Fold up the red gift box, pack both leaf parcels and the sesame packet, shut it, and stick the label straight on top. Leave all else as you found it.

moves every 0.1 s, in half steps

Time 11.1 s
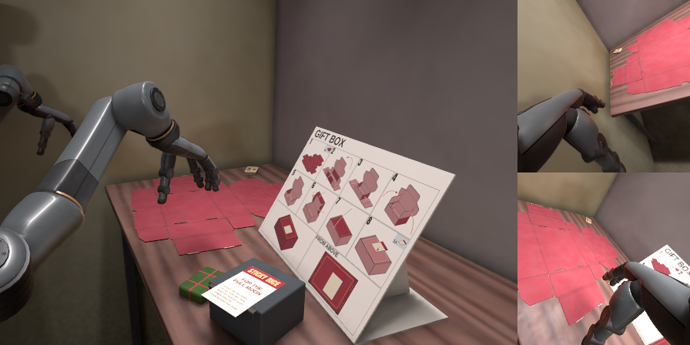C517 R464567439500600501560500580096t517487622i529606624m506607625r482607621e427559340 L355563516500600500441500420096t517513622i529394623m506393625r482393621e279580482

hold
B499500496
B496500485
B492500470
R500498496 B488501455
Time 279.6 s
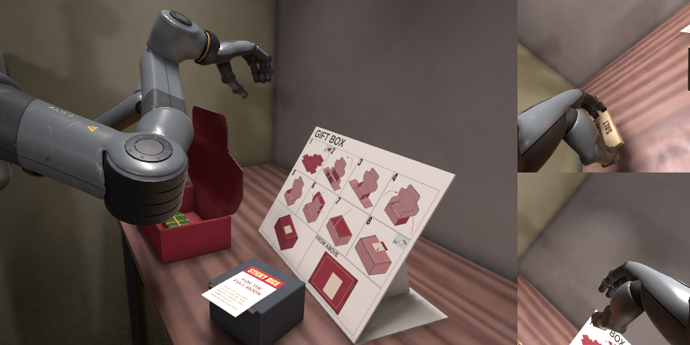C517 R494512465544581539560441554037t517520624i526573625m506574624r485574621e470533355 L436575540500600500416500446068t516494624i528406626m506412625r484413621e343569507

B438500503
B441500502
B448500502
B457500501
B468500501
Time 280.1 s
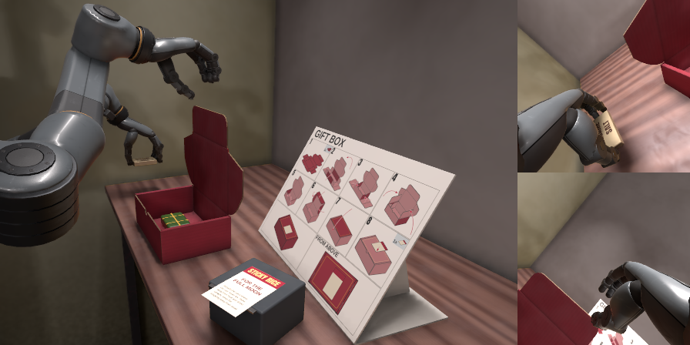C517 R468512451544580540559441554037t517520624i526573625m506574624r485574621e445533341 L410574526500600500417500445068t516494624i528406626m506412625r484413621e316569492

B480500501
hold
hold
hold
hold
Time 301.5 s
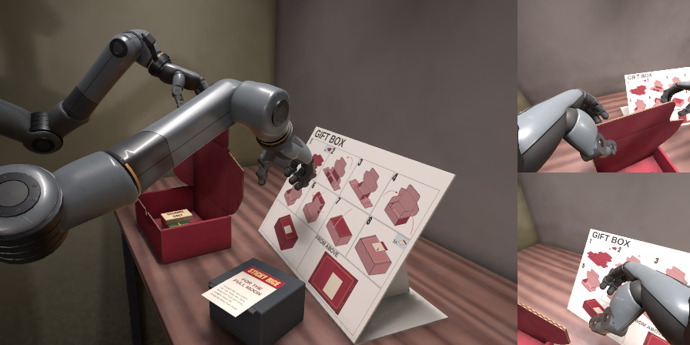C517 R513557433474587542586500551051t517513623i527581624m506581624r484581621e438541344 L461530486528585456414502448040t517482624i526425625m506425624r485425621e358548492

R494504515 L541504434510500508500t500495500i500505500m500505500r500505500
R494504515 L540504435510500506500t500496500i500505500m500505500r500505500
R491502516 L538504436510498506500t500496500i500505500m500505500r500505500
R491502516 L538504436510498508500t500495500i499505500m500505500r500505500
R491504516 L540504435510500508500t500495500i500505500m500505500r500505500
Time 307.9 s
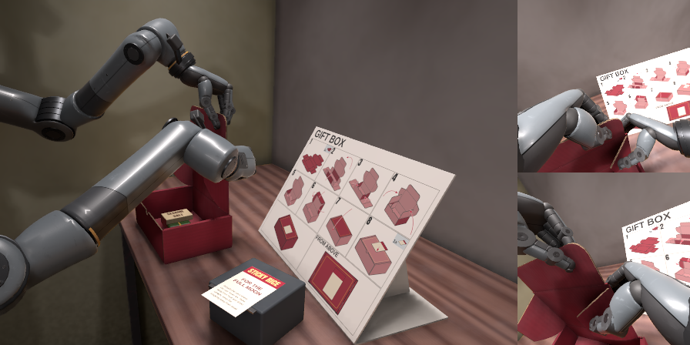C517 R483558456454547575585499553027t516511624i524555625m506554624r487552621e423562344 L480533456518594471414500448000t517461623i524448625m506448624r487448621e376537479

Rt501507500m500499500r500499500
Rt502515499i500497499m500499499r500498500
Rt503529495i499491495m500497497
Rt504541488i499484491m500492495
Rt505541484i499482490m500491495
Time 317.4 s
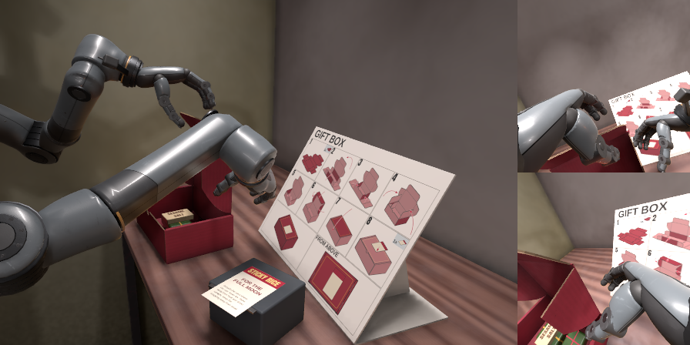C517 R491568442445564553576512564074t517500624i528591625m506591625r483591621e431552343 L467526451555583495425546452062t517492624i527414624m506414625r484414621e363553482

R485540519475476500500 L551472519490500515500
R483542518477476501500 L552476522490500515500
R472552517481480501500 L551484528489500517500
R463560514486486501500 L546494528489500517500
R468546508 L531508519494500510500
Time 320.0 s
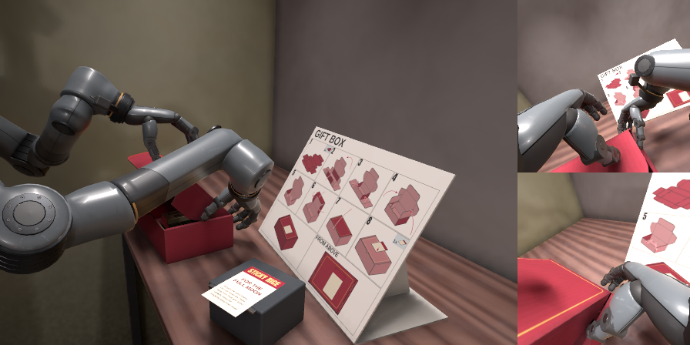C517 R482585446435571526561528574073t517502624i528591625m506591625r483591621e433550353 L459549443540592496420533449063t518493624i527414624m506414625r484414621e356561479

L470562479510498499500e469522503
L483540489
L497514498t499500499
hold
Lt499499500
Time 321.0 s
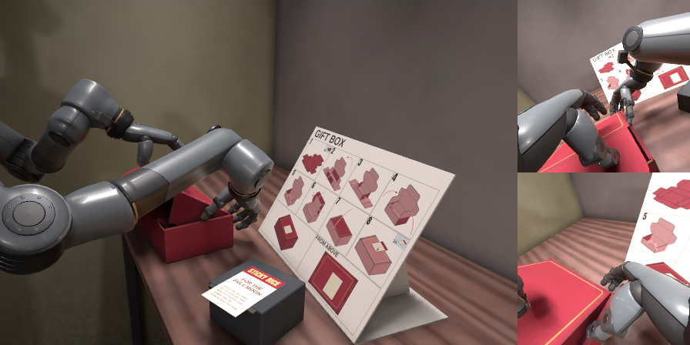C517 R482585446435571526561528574073t516502624i528591625m506591625r483591621e433550353 L455560441526596492417517447064t516494623i527414624m506414625r484414621e356564476

L513518510487500520500
L517526511490500517500t500497501
L522530514491500516500t500495501e515482510
Rt497503500 L525530516490500513500e515474522
L519520515493500508500t501490501e509482517
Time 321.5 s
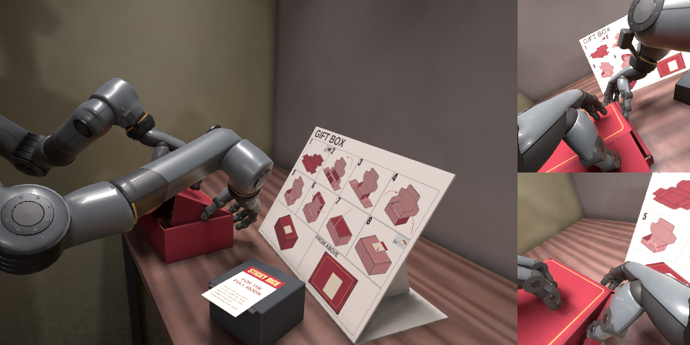C517 R481585446435572526561528574072t516503624i528591625m506591625r483591621e433550353 L458566443510598482416498446071t515501623i527414624m506414625r484414621e360560476

Lt502487501
Lt502485501
Rt498503500 Lt502484500
Lt502488501i500495500m500494500r499494500
Rt498502500 L497504498505500496500t501495502i501489501m500489500r499489500
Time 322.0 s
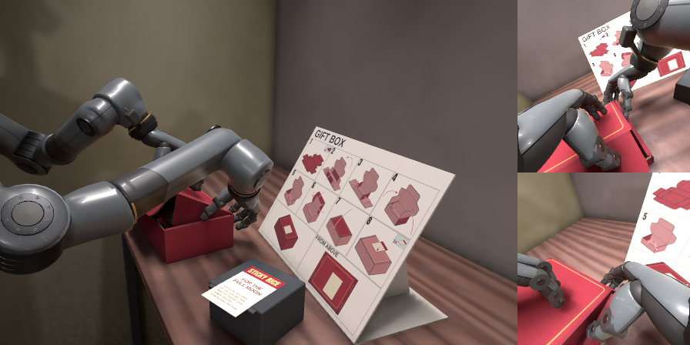C517 R481585446435572526561528574072t516503623i528592625m506591625r483591621e433550353 L458566443509598481416497446069t516499623i527413624m506413625r484413621e361559477

L487504490507500492500t501499502i501488500m500488500r499488500
L480508487507498488500t501500502
L478514486509498484500t502500501m500496500
L476516485512500482500t502500501i500499500
L475514484514500478500t501502500
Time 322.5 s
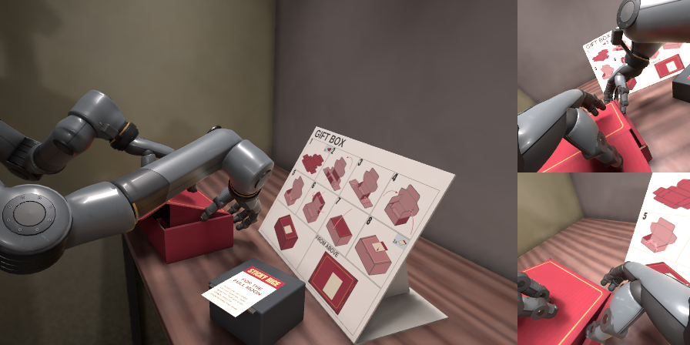C517 R482585446435571526561528574073t517502623i528591625m506591625r483591621e433550353 L453569440522597490417513446084t518501625i528401624m506401625r483401621e355563478

L473512483516500475500
L474510481516502475500t500503499
L482508488510502483500t500503499
Rt497504501 L496504495504500493500t499503499
L501502498t499503499
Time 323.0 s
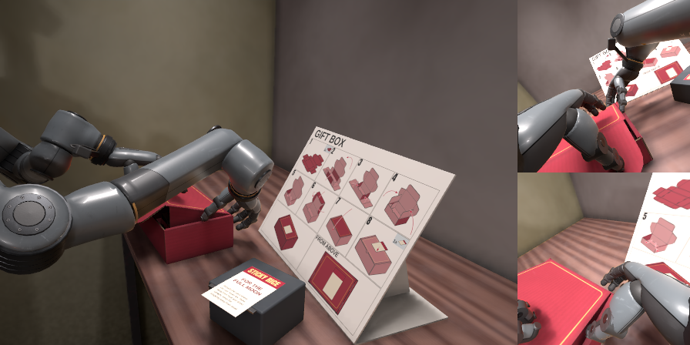C517 R482585446435572526561528574073t517502624i528591625m506591625r483591621e433550353 L449570437536593499420530448087t518504624i528401625m506401625r483401621e348567480

Lt499503499
Rt497504500
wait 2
L502502501
hold
Lt499500500
Lt499499500
hold
L499508502502500497500
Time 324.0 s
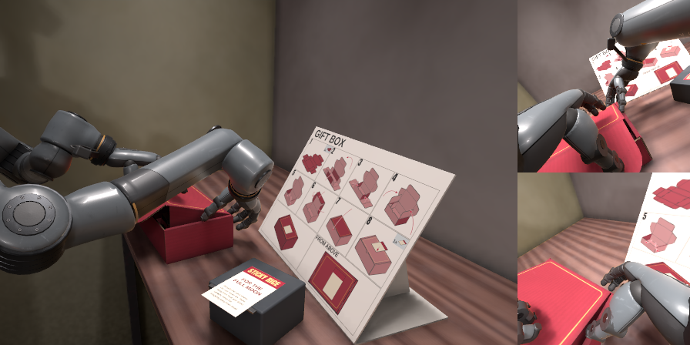C517 R482585446435571526561528574073t517502624i528591625m506591625r483591621e433550353 L449570437536593499420530448090t517507623i528401625m506401625r483401621e348567480

L497522498505500491500e486502508
L500530500510500487500t500499500
L506530506513500480500
L513526510511500481500t500498500
L520520513508500486500
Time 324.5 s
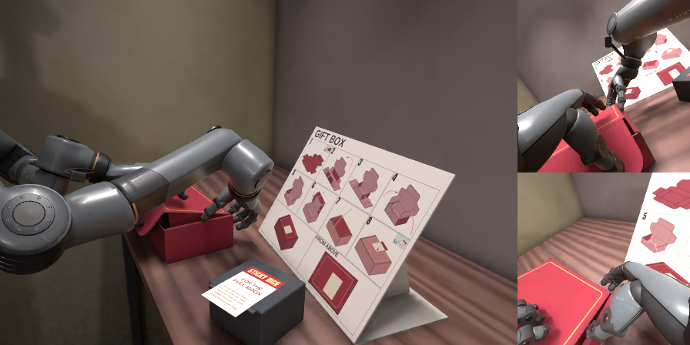C517 R482585446435571526561528574073t517502624i528591625m506591625r483591621e433550353 L450576437548588506425544451091t517508623i528401625m506401625r483401621e343568482

L520512513t499496501
L513506510t500495502
Lt500494502
Lt500493502
Lt500492502
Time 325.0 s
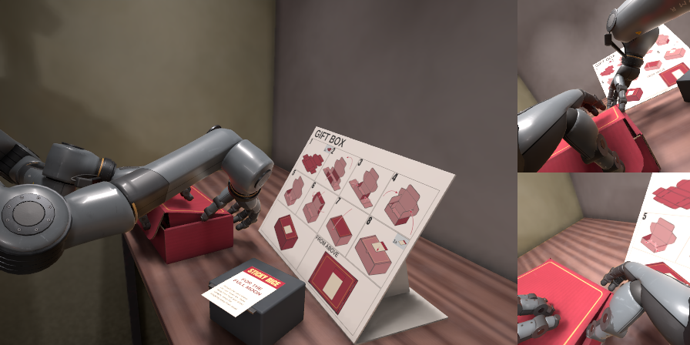C517 R482585446435572526561528574072t517502624i528591625m506591625r483591621e433550353 L452578439550586507426547452092t517509623i528401625m506401625r483401621e343567482

Lt499492502
L510498508497500505500t499491502
L522492514490500517500
L527484517485500524500
L524476518486500522500t500491501e534480501
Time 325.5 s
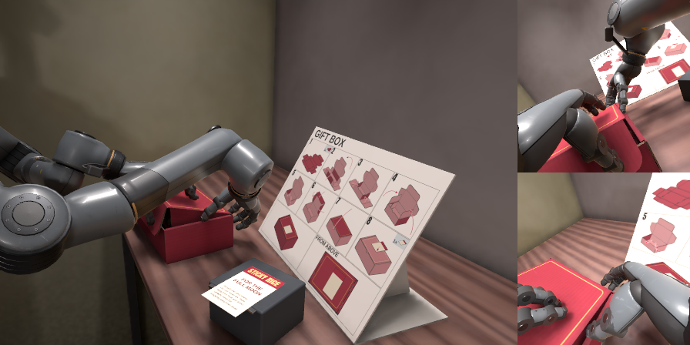C517 R482585446435572526561528574072t517502624i528591625m506591625r483591621e433550353 L454577440543590503422538450090t517507623i528401625m506401625r483401621e347566481

L523472517489500517500
L520470513494500510500
L522474514
L525482516
L522490514
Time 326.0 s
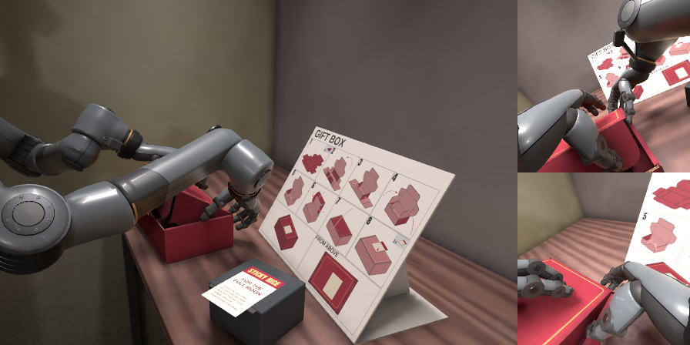C517 R482585446435572526561528574072t517502624i528591625m506591625r483591621e433550353 L460569444532595496419526448087t517505624i528401625m506401625r483401621e354562481

Rt497503499 L513496510
hold
Lt499494501
Rt497503500 Lt499495501
L501508503500500500500
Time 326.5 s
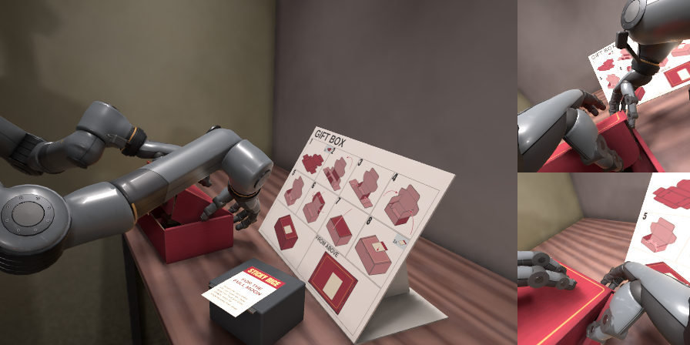C517 R481585446435572526561528574073t517502623i528591625m506591625r483591621e433550353 L461569444532595496419526448088t517505623i528401625m506401625r483401621e354561481

L496518500
Rt497503501 L495526497499500502500
L495530497498500503500t499496501
L497530498497500505500
L495530497t499497501
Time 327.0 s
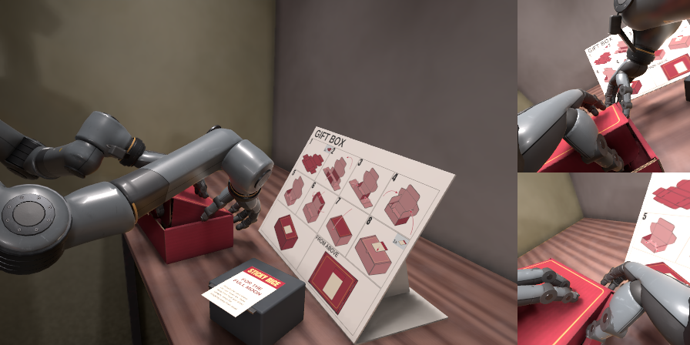C517 R482585446435571526561528574073t517502624i528591625m506591625r483591621e433550353 L459575443530595495418523447087t517505624i528401625m506401625r483401621e352563481

L497524498498500503500
L499512502
Lt500496501
hold
hold
L484498496501500503500e496498507
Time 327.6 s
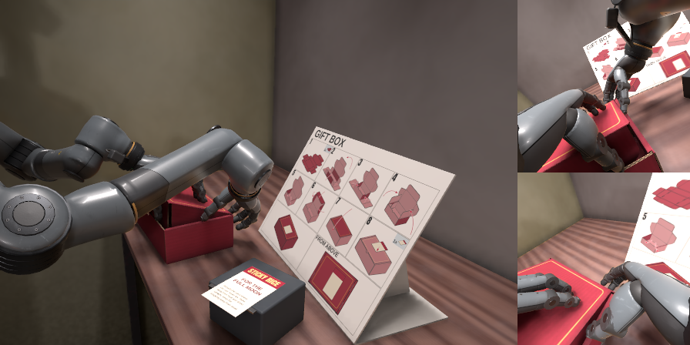C517 R482585446435572526561528574073t517502624i528591625m506591625r483591621e433550353 L458577443529596495418522447089t517506624i528401625m506400625r483400621e351564480

L466490491502500505500
L458488488504500505500
L455488486506498501500t500502499m500502500
Rt497504500 L455490486507498499500t500503499r500502500
R497510498 L459492487506500501500t500504499m500503500
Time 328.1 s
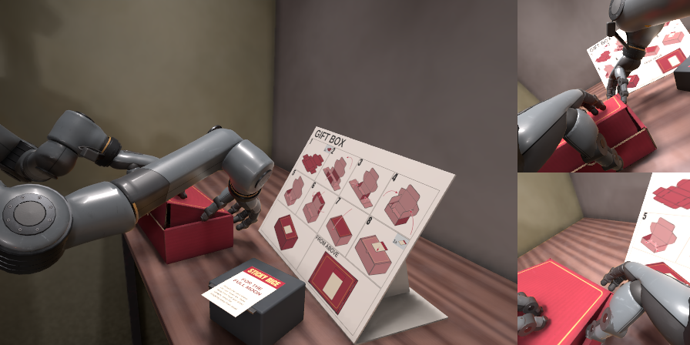C517 R482585446435571526561528574073t517502624i528591625m506591625r483591621e433550353 L446574440528596500418524448088t517504624i528401625m506399624r483400621e348565482

R500504496 L470502488504500505500
R502498492 L484514491500498509500m500504500r500502500
R504498493 L490520492498498512500
L494520494497500514500m500504500
L494520494496500516500m500504500r500499500
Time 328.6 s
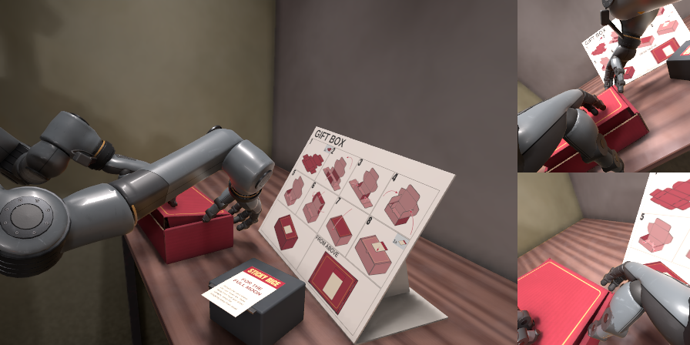C517 R482585445436572527561527574070t515504624i528591625m506591625r483591621e433550351 L442577438520598500417517447089t517506624i528401625m506400624r483402621e347567480

Rt500500499 L495520497494498515500e507498495
Rt501499500 L497522498493498512500m500504501
R500500500 L498520499494500510500
Rt502498500 L498514499496500507500
L498506499498500503500
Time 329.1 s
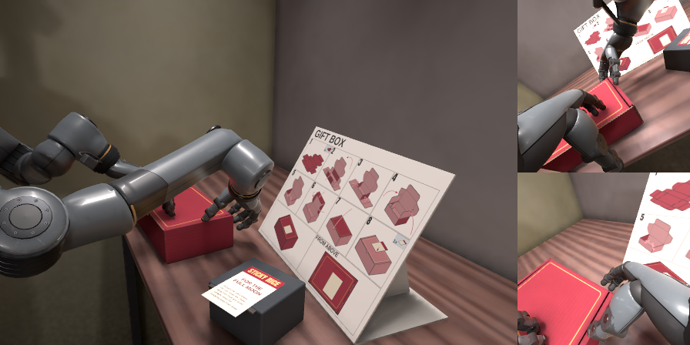C517 R482584445436572527561527574071t515504624i528591625m506591625r483591621e433550351 L441581437510599496416507446088t517506624i528401625m506402624r483401621e348567479

Lm500502501
Lm500502501
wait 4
R502502501
hold
R502500501
hold
Lm500501501
R503494499t500504500i500498500m500497500r500498500 L502502501t500497500i500503500m500504500r500504500
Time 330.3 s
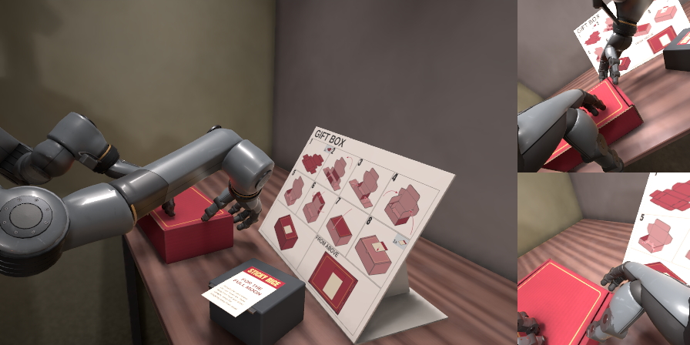C517 R482584445436572527561527574072t516503623i528591625m506591625r483591621e433550351 L441581437510599496416507446089t517506624i528401625m506401625r483401621e348567479

R512464486503502495500t500510500i499493500m500492500r501492500 L503480511498506503500t500492500i499509500m500509500r501509500
R520434468504502489500t500513500i499489500m500488500r501489500 L504456521500514504500t500488500i499512500m500512500r501513500
R510442441507504479500t500513500i499489500m500488500r501489500 L505456532501522503500t500489500i499512500m500512500r501513500
R494468424509506471500t500511500i499489500m500488500r501488500 L504476541502528501500t500489500i499512500m500512500r501512500
R488482415509508466500t500509500i499488500m500488500r501488500 L506488547502530501500t500489500i499512500m500512500r501512500
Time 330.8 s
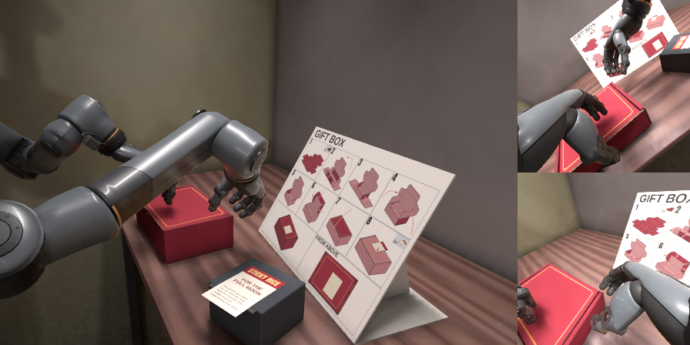C517 R485574436446578532566516573047t516516623i527580625m506579625r484580621e431551337 L442575442507600495410505457064t517494624i527414625m506414625r484415621e348564484

R488486415510508465500t500498500i500499500m500499500r501494500 L509492546502530501500t500490500i499512500m500512500r501512500
R488490418511506467500t501509498i500494498m500497499r500495500 L509494546501530503500t500490500i499512500m500512500r501512500
R488490418511506467500t500499500i500496500m500497500e438510410 L506494547503530504500t500491500i499511500m500511500r501510500
R488490418509506466500t500503500 L506494547503530502500t500490500i499505500m500505500r500505500
R487490420509506466500i500500501m500500501 L507494545502530501500t500500499m500501500r500503500
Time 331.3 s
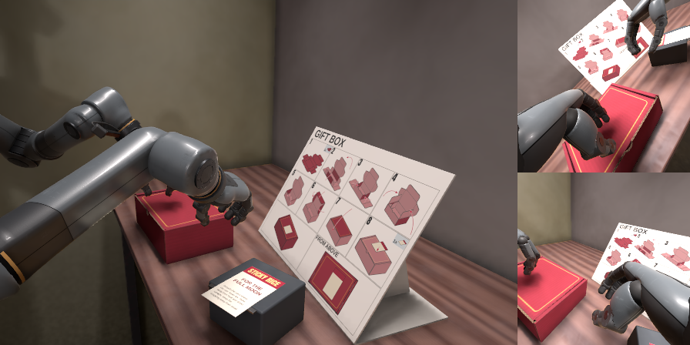C517 R484570411480587544571482568031t517522623i526570625m506570625r485570621e414555311 L444572456503600497401503488029t517478624i525433625m506433625r486433621e343559494

R487496420511506467500t501516497i499493498m500496499 L507494545502530501500t501490498i499507499m500504499
R489506421511506467500t500501501i500499500m500499500 L508494548502530501500t500498500i500502500m500502500e490470531
R491516422511506467500t500503499i500497499m500497499 L506494547502530501500t500496500r500501500
R491522422512506466500t500494502i500503501m500501501 L506494547502530501500t500499500i500501500m500501500
R490526423512506466500m500501500 L507494545503530504500t501487497i499507498m500504499
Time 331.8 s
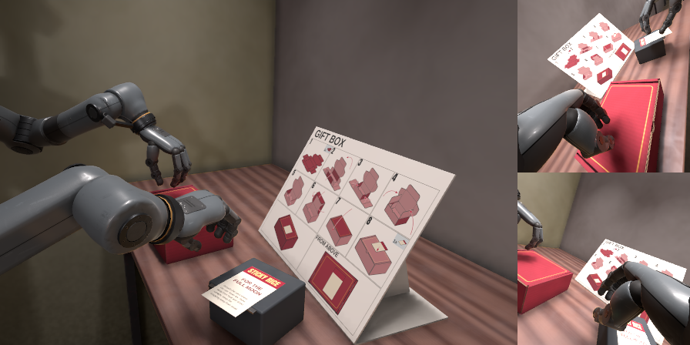C517 R482572389511583554565453560023t517527623i525567624m506568624r485569621e390559297 L446571469501600498401501517022t517473623i525435625m506434625r486434621e340551501

R490528423511508467500t500498501 L507494545503530504500t500499500i500501500m500501500
R491528422511508467500 L508494548502530501500i500497500m500499500
R492528420510506465500 L506496547502530501500
R494526421510506465500 L507494545503530502500
R496528425509506466500 L507494545503530502500
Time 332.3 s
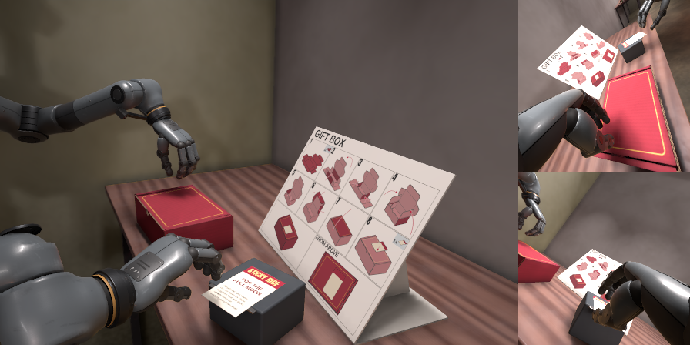C517 R480578367540569560550428549027t517525624i525568625m506569624r485569621e367563297 L448569481498600500411498545020t517471623i525435624m506435624r486434621e342544505

R507536447508506470500 L507494545503530502500
R519542474507506474500 L508496543501528503500
R517528494504502484500 L506498526501516503500
R507512499 L501498510500506500500
L497498501
